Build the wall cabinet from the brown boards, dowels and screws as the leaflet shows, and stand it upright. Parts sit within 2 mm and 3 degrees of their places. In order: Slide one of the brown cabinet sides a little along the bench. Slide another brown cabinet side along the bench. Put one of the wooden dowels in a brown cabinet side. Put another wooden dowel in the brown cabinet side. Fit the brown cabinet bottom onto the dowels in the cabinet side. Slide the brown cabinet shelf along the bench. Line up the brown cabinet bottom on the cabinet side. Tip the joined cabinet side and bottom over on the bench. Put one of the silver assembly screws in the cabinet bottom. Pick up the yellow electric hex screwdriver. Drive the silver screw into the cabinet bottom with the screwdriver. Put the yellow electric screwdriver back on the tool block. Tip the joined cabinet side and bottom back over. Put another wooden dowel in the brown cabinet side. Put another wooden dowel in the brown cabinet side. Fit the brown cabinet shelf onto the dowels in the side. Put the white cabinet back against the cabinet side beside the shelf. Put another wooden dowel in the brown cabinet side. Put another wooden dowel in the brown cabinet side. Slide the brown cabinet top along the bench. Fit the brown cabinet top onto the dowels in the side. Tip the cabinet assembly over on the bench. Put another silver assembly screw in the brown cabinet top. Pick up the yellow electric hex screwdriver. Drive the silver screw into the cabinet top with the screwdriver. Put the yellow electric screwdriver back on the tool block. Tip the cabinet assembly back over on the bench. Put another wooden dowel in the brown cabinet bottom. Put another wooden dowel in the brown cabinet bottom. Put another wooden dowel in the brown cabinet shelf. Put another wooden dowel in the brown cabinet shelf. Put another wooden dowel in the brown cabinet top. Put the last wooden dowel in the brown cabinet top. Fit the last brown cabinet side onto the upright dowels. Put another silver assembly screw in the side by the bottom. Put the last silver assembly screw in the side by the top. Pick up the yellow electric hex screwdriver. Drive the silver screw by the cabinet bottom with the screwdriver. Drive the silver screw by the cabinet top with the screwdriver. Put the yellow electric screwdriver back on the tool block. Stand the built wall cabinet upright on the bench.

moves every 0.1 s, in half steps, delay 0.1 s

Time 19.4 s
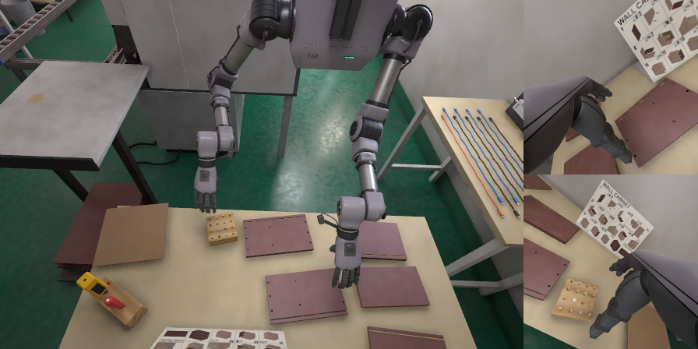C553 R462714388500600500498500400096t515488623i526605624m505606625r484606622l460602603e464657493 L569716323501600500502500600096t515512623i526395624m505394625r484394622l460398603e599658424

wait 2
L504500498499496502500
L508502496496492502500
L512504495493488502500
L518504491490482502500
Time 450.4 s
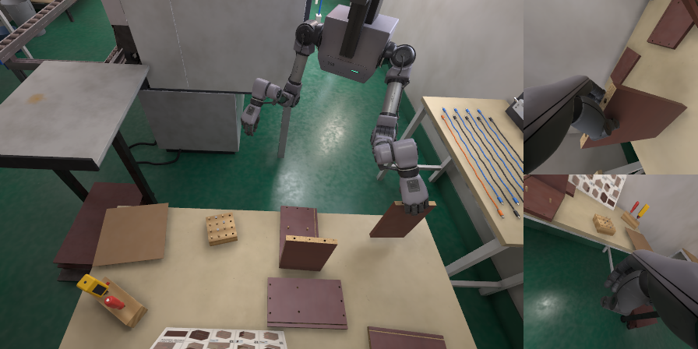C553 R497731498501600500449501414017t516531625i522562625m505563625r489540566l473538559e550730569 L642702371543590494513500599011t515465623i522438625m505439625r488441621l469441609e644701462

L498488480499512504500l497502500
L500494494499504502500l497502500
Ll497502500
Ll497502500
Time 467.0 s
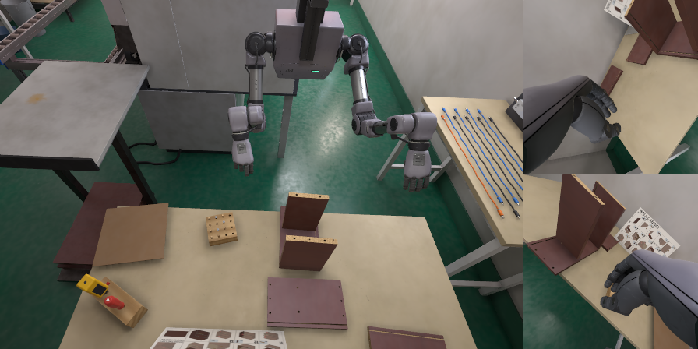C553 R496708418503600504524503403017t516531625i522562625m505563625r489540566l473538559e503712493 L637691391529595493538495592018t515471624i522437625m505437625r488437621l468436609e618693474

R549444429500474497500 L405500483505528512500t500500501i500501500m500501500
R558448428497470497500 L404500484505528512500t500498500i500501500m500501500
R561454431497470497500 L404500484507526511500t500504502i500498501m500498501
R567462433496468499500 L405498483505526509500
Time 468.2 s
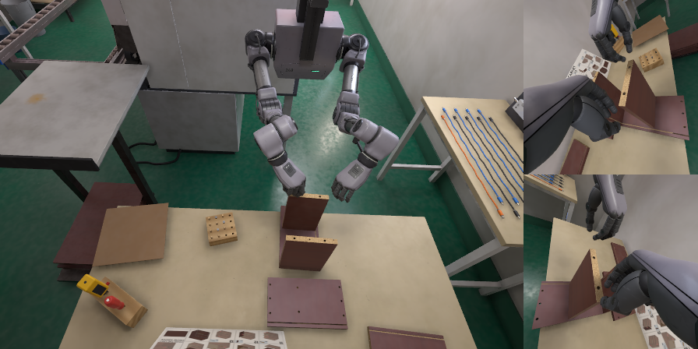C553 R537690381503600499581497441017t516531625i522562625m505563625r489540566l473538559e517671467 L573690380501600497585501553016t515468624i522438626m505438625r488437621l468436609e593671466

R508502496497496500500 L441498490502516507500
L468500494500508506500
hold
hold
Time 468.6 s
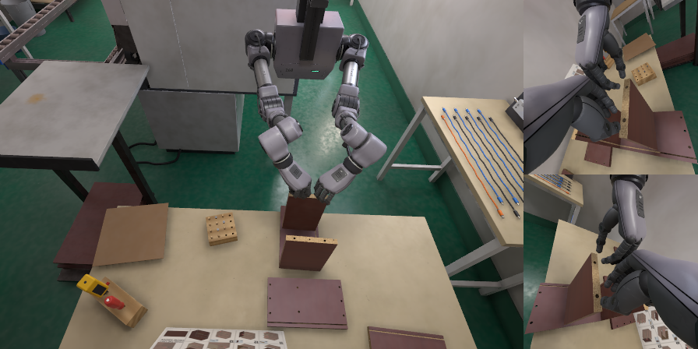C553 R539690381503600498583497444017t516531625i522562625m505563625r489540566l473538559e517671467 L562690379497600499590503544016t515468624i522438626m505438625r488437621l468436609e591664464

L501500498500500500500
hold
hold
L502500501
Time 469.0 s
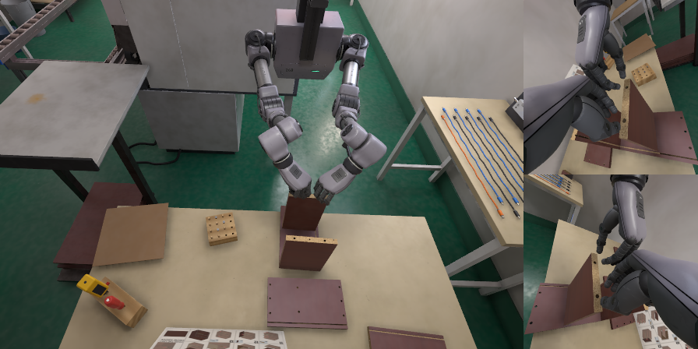C553 R539690381503600498583497444017t516531625i522562625m505563625r489540566l473538559e517671467 L562690379497600499590504544016t515468624i522438626m505438625r488437621l468436609e591664464

hold
R498506499 L500504500
R498514499 L500514500
R497520500 L499520502
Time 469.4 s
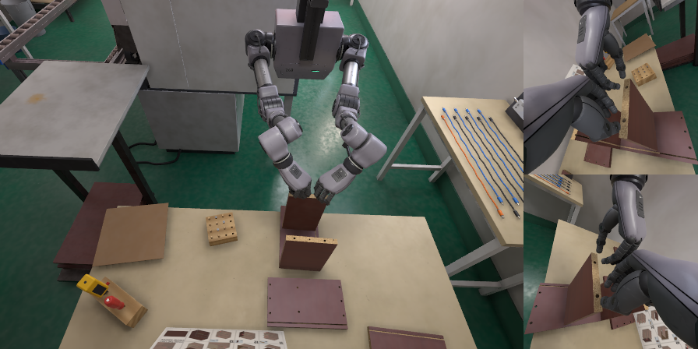C553 R539691380503600498583497444017t516531625i522562625m505563625r489540566l473538559e517672468 L562691379497600499590504544016t515468624i522438626m505438625r488437621l468436609e591665465

R497522500 L499522502
R499520502 L499520502
R500518500 L502520501
R500520503 L502518501
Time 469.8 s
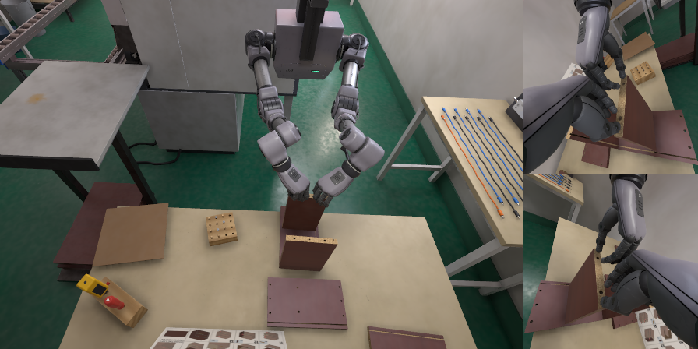C553 R538695380503600498583497444016t515531625i522562625m505563625r489540566l473538559e517674468 L562695379497600498590504544015t515468624i522438626m505438625r488437621l468436609e591668465

R500528506 L500526506
R499536510 L502532510t499502501
R499542510t499501500 L502540510
R501548511 L502546510
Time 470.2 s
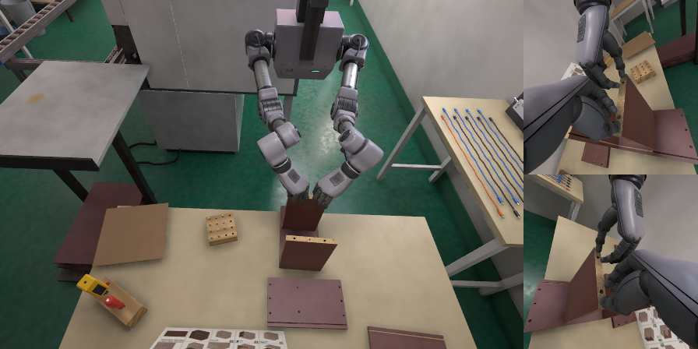C553 R538697380502600497583497444016t516532624i522562625m505563625r489540566l473538559e517675469 L562697379497600498590504544014t516467623i522438626m505438625r488437621l468436609e590670466

R501550511 L501548511
R503548513 L501546514t498504502
R501546514t498499500 L501544514
Lt498505502
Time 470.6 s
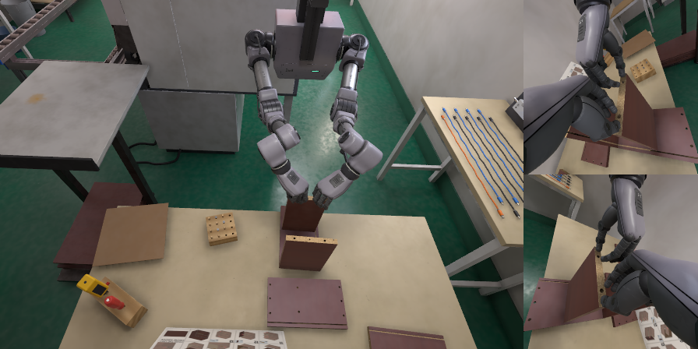C553 R538698380502600497583497444015t516532624i522562625m505563625r489540566l473538559e517676469 L562698379497600497590503544014t516466624i522438626m505438625r488437621l468436609e590671466

Rt497498501
R503544513t498497501 Lt497506502
Rt499502500i500498499m500498499r500500499l500500499 Lt497507502
Rt500506499i500496499m500496499r500500497l500500497
R501544514t500507499 L501546514t497508502
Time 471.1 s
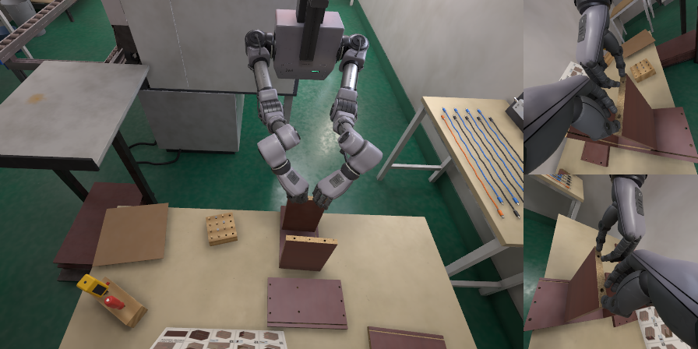C553 R538698380502600497583497444012t516533622i522560624m505561624r489540565l473538558e517677469 L562698379498600498590503544014t515467624i522438626m505438625r488437621l468436609e590671466

R501546517r500500497l500500498 L503548515
R501550517r500500497l500500498 L504552517t497508502
R500552518l500500498 L505554519
R500554518r500500497l500500498 L505556519t497509503
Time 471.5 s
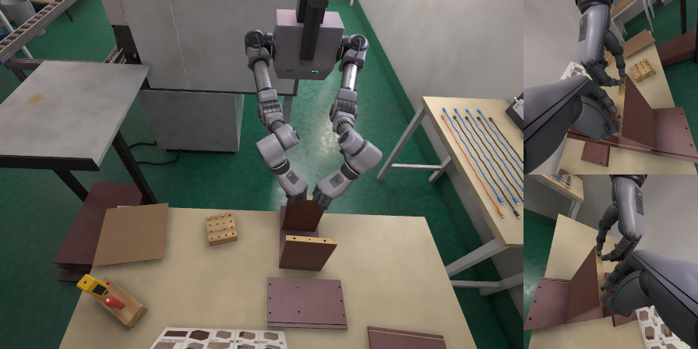C553 R537698380502600497583496444009t517535622i522560624m505559624r489540561l473538555e517678470 L562698379498600497590503544014t515466624i522438626m505438625r488437621l468436609e590672467

Rl500501498 Lt497510503
Rr500501497l500501498 Lt497511503
Lt497512503
Rr500501498l500501498 Lt497513503
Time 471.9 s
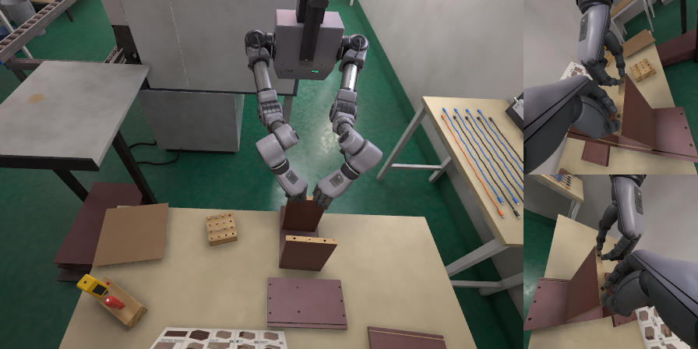C553 R537699380502600496583496444009t517535622i522560624m505559624r488541557l473539552e517678470 L563698379498600497590503544012t515465624i522438626m505438625r488437621l468436609e590672467

Lt497514503
hold
R504550517r500502499l500501499 L504552517t496515502
R506544515 L503546515t496516502
R505534512 L503538513
R506524508 L502526507t497516503
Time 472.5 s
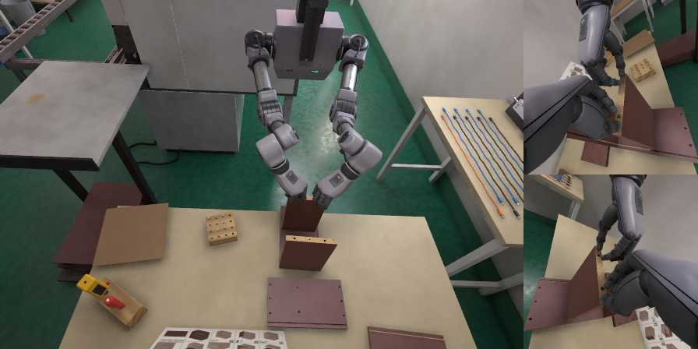C553 R537699381502600497583496444009t517535622i522560624m505559624r488543556l472540551e517678470 L562698379498600498590503544014t515467624i522438626m505438625r488437621l468436609e590671466

R507514504 L502516504
R508502499m500499500 L503506500
R510484498t500504500 L504490498
R507462498t500501500i500501500 L506468500t499509500
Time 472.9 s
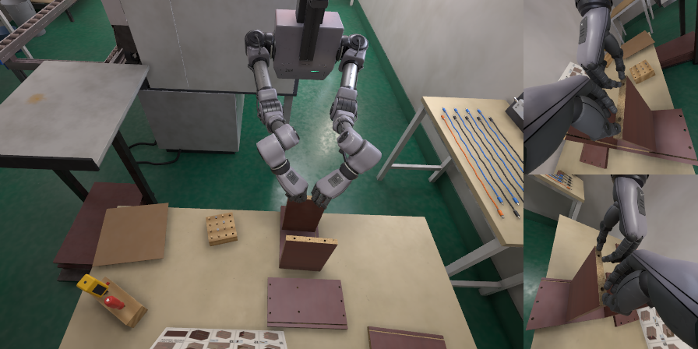C553 R538698381502600499583497444004t516538622i521558624m505558624r488543556l472540550e517675468 L562697379497600499590503544024t513476626i522438626m505438625r488437621l468436609e590668465

R501452498t499492502i500505501m500504501r500498508l501498507 L501452498t502495499
R498460499t499492502 L498460499t503489498
R500482500m500504501 L500482500t502489498
R500498500r500499504l500499504 L500496500
